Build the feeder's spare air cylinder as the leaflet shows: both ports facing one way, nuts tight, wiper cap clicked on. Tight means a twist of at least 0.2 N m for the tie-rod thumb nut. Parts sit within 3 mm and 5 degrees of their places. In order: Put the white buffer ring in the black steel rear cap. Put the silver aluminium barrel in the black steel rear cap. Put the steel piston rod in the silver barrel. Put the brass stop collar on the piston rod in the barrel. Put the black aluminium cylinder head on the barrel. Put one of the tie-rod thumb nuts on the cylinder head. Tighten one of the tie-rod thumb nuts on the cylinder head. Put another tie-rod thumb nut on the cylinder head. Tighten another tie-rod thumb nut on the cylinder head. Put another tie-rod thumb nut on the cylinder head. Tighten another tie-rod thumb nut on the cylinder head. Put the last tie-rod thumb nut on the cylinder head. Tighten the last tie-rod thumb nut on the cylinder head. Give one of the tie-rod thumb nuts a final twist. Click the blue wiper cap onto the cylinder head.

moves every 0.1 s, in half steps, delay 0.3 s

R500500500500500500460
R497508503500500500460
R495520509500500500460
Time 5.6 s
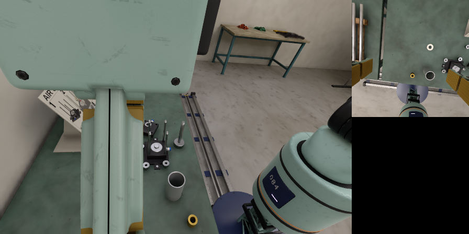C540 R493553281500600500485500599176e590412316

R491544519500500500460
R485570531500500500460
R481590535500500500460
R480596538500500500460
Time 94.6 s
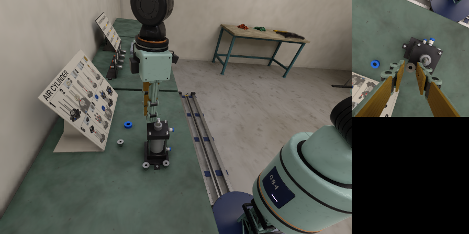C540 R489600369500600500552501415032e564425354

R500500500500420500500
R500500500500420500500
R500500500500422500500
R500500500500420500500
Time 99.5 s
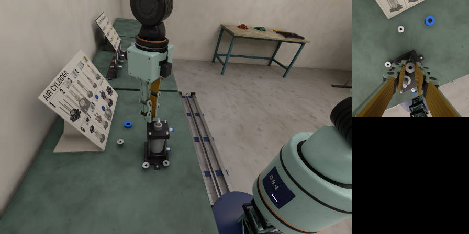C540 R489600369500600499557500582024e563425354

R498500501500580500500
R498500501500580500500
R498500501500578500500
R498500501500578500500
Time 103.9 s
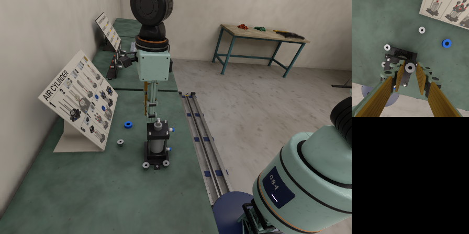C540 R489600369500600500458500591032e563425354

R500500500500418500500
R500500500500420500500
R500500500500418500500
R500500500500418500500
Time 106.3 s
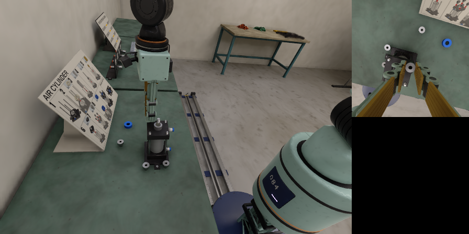C540 R489600369500600499489501599024e563425354

R498500501500582500500
R498500501500582500500
R498500501500582500500
R498500501500582500500
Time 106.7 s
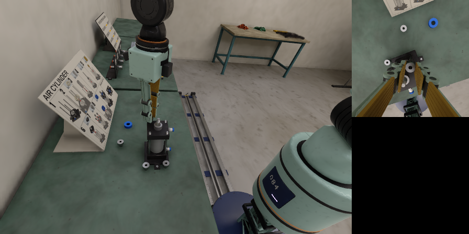C540 R489600369500600499549501587024e563425354

R498500501500580500500
R498500501500580500500
R498500501500578500500
R498500501500578500500
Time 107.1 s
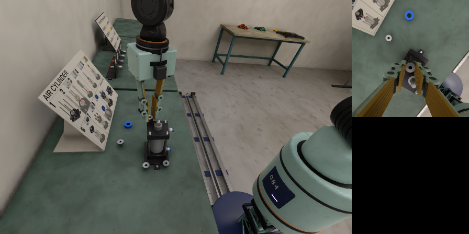C540 R489600369500600500591501542024e563425354

R498500501500580500500
R499500503500580500500
R499500503500578500500
R499500503500578500500
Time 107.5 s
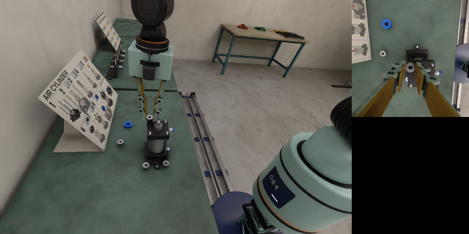C540 R489600369499600500599501484024e563425354

R498500501500580500500
R500500500500580500500
R501500502500580500500
R501500502500578500500
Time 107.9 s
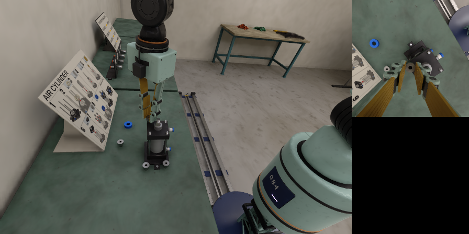C540 R489600369500600500572501431024e563425354

R501500502500578500500
R501500502500572500500
R501500502500544500500
hold
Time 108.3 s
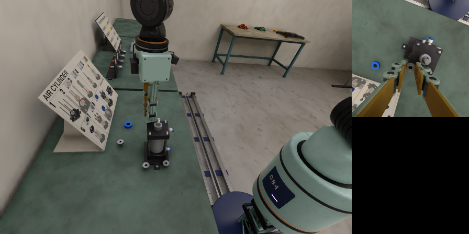C540 R489600369500600501521501402024e563425354

hold
R500500500500498500510
R500500500500498500509
hold
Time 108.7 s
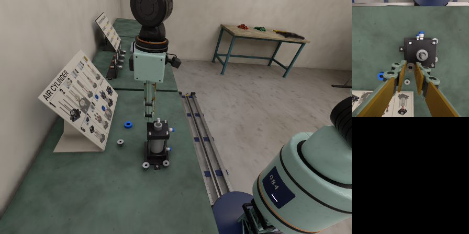C540 R489600369500600501501501400024e563425354

hold
hold
hold
R500486500
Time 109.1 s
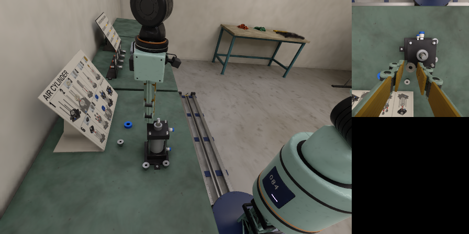C540 R489600369500600501502501400033e563425354

R500466500500498500500
R505442496500482500500
R510428489500462500500
R522436475500442500500
R532456464499430498511
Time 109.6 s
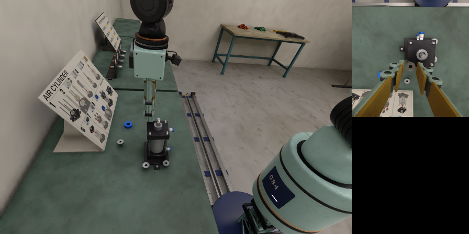C540 R489595369500600501504501400033e568422352

R539482456499424498500
R542498452499424498500
R542510452499424498500
R537518455499426498500
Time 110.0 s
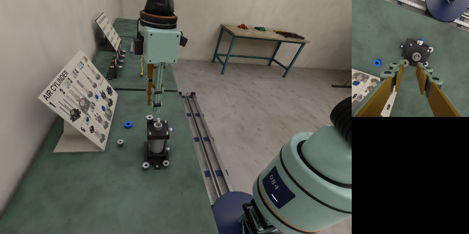C540 R494583363499600501547501412033e579416348

R536526459498426496500
R534534463498424496500
R527546468497424499500
R522554475497426499500
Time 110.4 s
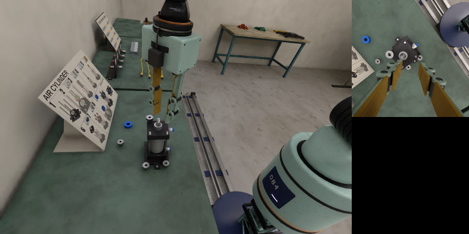C540 R504587352499600501591501458044e583414343

R513564485499426498500
R504574494499428498500
R502588499497446499500
R501598502498468501500
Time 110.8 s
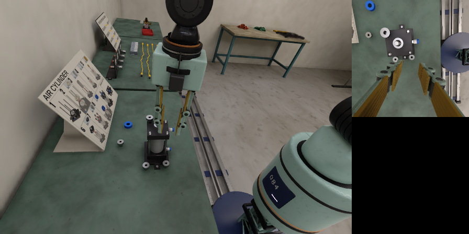C540 R508596346499600500600501506044e576417341

R500602500499486503500
R502594499
R500570500
R500546500
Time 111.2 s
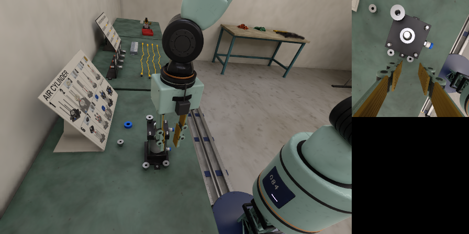C540 R509616346501600500591499541044e558427343

R502520499
hold
R500498500500500500500
hold
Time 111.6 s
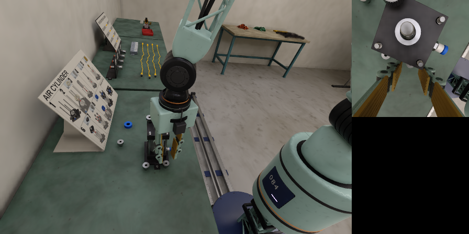C540 R509630346500600500591500541044e548434344

hold
R500510500
R500520500
R500530500
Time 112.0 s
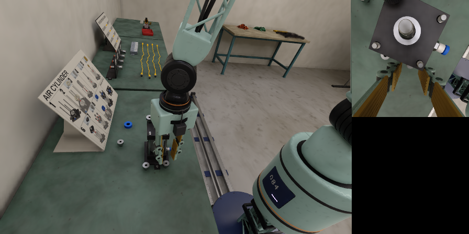C540 R509630346500600499591500541044e548434344

R500534500
R499530498
R499520498
hold
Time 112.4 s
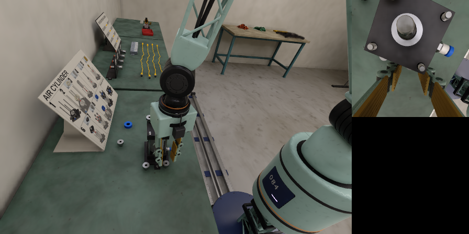C540 R509635346500600499591500541044e543438344

hold
hold
R500500500500500500471
hold
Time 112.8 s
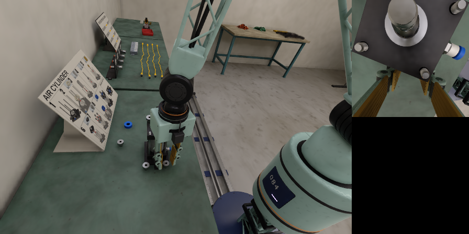C540 R509639346500600500591500541044e541440344

hold
hold
hold
hold
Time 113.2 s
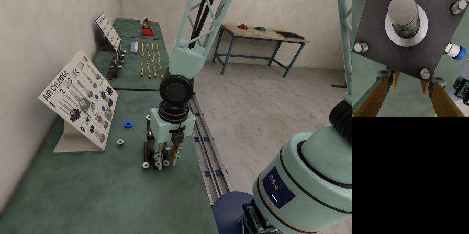C540 R509638346500600500591500541035e541440344

hold
hold
R500484500
R502464499
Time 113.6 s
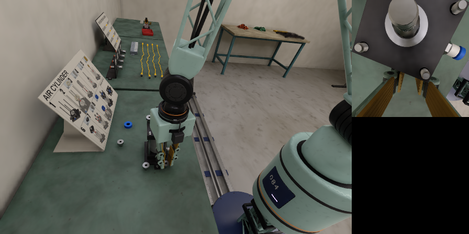C540 R509638346500600500591500541024e541440344

R506438493
R507420490
R506402493
R501392497
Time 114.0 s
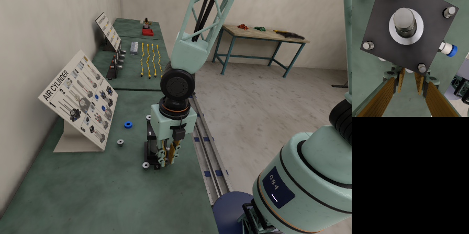C540 R509631345499600499591501541024e548435343

R500392500499498498500
R500404500499492498500
R498436501499466498500
R498468501501440497500
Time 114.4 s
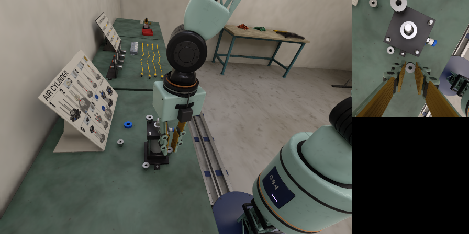C540 R510609344499600500591501542024e568421341

R499486503501426497500
R499486503500424500500
R499486503500424500500
R500486504500424500500
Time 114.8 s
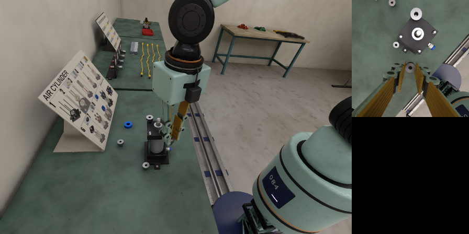C540 R510599344500600500569500573024e576417341

R498488505500424500500
R497488508500424500500
R497490508502424499500
R499492507502424499500
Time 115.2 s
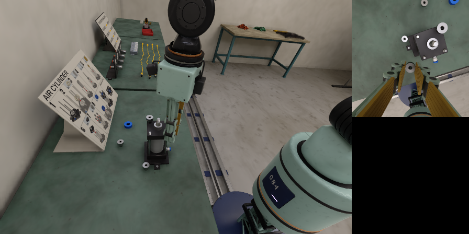C540 R510596345500600499518501598024e578416341

R499492507500424500500
R497494508500424500500
R497494508500424500500
R495494509502424499500
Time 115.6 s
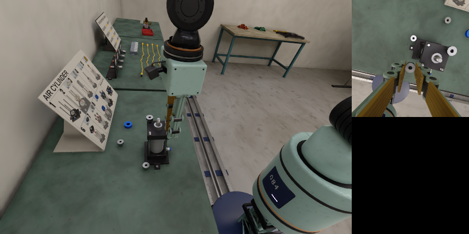C540 R509594347500600500454500589024e579415342

R496494511502424499500
R498494510500424500500
R499496512500424500500
R497496512501424502500
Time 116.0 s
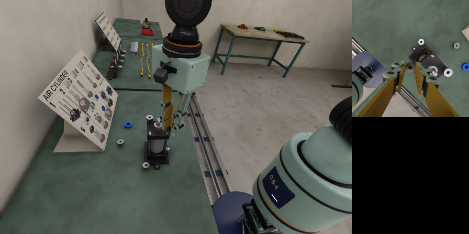C540 R508593349501600500417500556024e580415343

R496498511500422500500
R496498511500424500500
R496500511500424500500
R497500512500424500500
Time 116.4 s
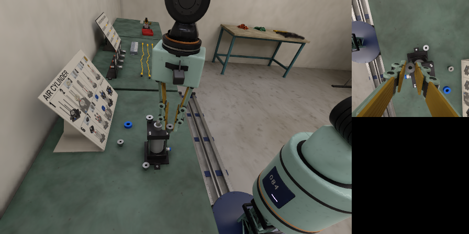C540 R508592351500600500400500501024e580415344

R497502512501424502500
R497502512501424502500
R498506510502424499500
R498508510502426499500
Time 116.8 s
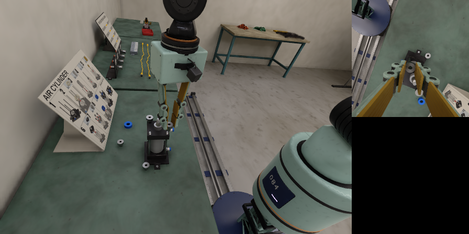C540 R507592354500600500416500446024e580415345

R498508505500438500500
R499506503500456500500
R500504500501478502500
hold
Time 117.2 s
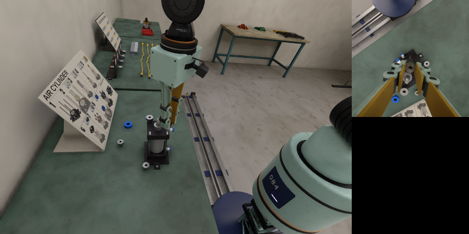C540 R506594356500600500455500411024e578416346

R502498499500498500500
hold
hold
R501508502
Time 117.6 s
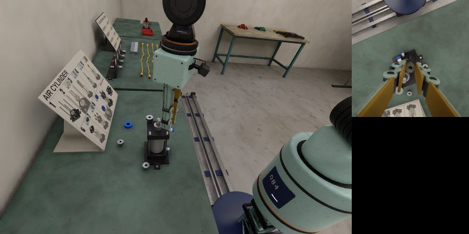C540 R506594356499600501465500406024e578416346

R501516502
R500518500
R499514498
R500512500
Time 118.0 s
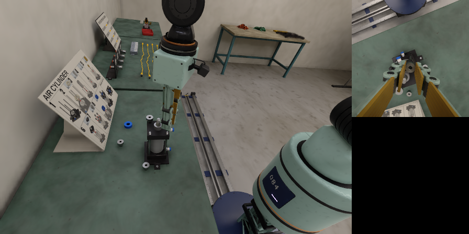C540 R506596356500600500465500406024e576417346

R500510500
R500506500
hold
hold
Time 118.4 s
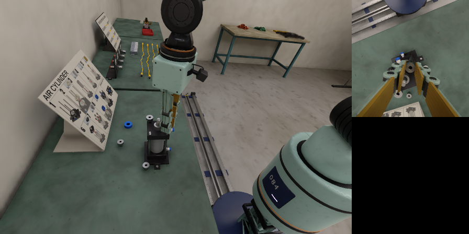C540 R507599356500600501465501406024e574418346

R498502501500534500500
R498502501498568501500
R498502501500582500500
R498502501500582500500
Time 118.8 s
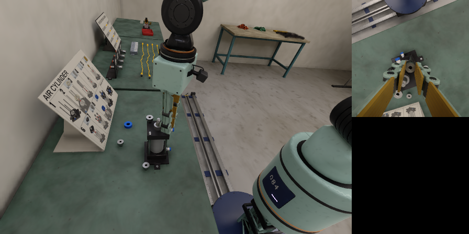C540 R507599356500600500450501414024e574418346

R498502501500582500500
R500502500501582502500
R500502500501582502500
R498502501501582502500
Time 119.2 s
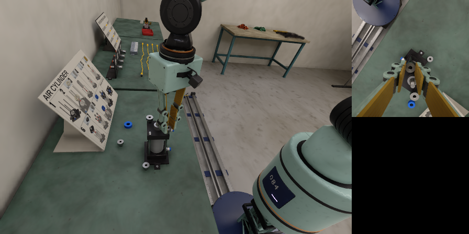C540 R506599356501600500413501451024e574418347

R498502501498582501500
R498502501498582501500
R498502501498582501500
R498502501500580500500
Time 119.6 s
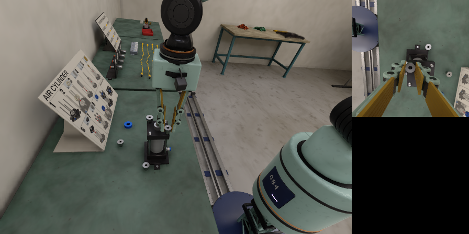C540 R507599356500600501401500511024e574418346

R498502501500580500500
R498502501500582500500
R500502500500582500500
R498502501500582500500
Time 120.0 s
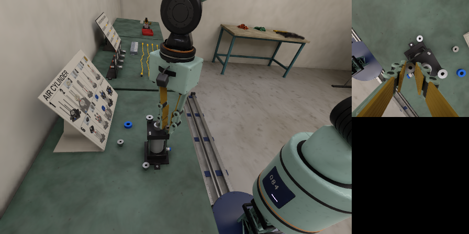C540 R507599356500600500424501565024e574418347

R498502501500582500500
R498502501500582500500
R498502501500582500500
R498500501500582500500
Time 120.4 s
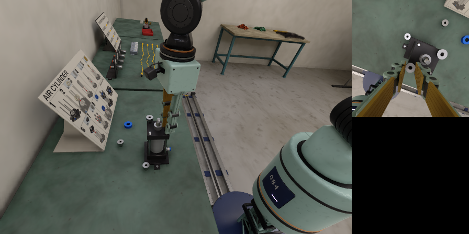C540 R507599356500600500476500597024e574418347

R498500501500582500500
R498500501500580500500
R498500501500580500500
R498500501500582500500
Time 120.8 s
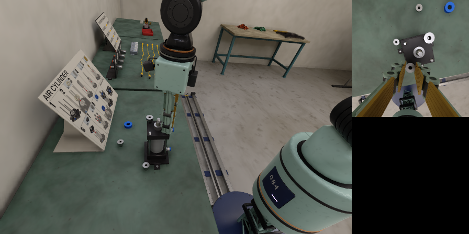C540 R507599356500600499537500593024e574418347

R498500501500582500500
R498500501500582500500
R498500501500582500500
R498500501500582500500
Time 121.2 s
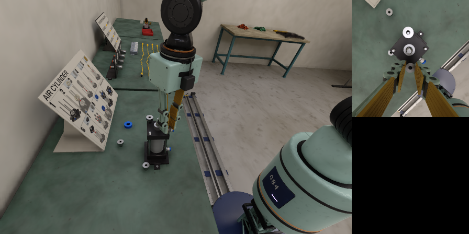C540 R507599356500600499583500555024e574418347

R498500501500580500500
R498500501500580500500
R498500501500580500500
R498500501500582500500
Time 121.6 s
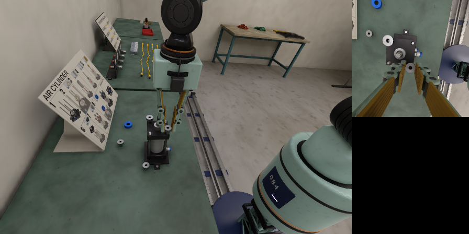C540 R507599356500600499600500497024e574418347

R498500501500582500500
R498500501500580500500
R498500501500576500510
R498500501500550500507
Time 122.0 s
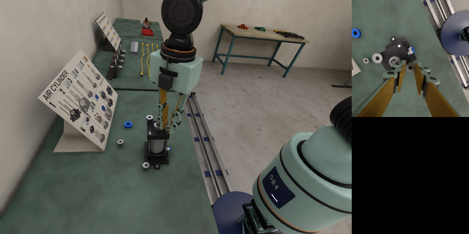C540 R507599356500600500580500440024e574418347

R498500501500520500500
R500500500
R502500499500494500500
R500500500500468500500
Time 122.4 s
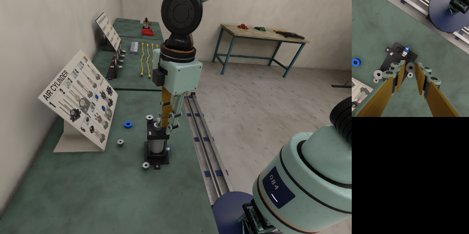C540 R506599356500600500552500414032e574418347

R500500500500438500500
R500500500500422500500
R500500500500418500500
R500500500500418500500
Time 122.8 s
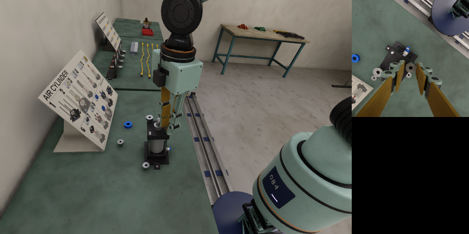C540 R506599356500600500570500429032e574418347

R500500500500420500500
R500500500500420500500
R500500500500420500500
R500500500500420500500
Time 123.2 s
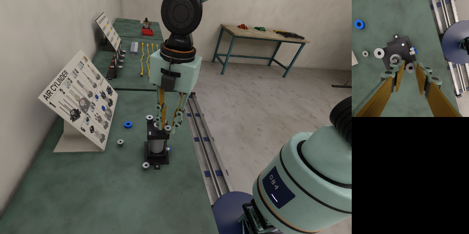C540 R506599356500600500598500482032e574418347

R500500500500420500500
R500500500500420500500
R500500500500420500500
R500500500500420500500
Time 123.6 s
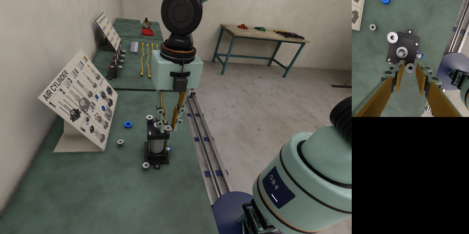C540 R506599356500600500591500542032e574418347

R500500500500420500500
R500500500500420500500
R500500500500420500500
R500500500500420500500
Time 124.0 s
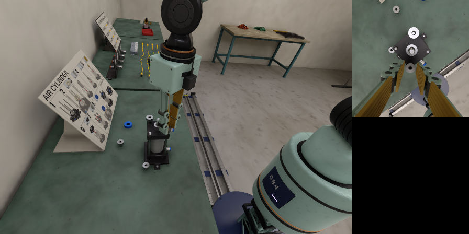C540 R506599356500600500550500586032e574418347

R500500500500420500500
R500500500500420500500
R500500500500420500500
R500500500500420500500
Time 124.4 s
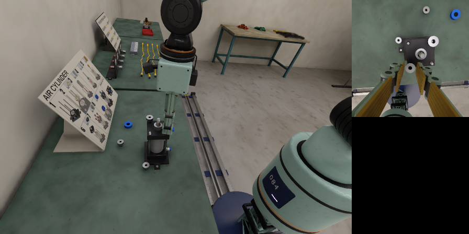C540 R506599356500600500492500600032e574418347

R500500500500420500500
R500500500500420500500
R500500500500420500500
R500500500500420500500
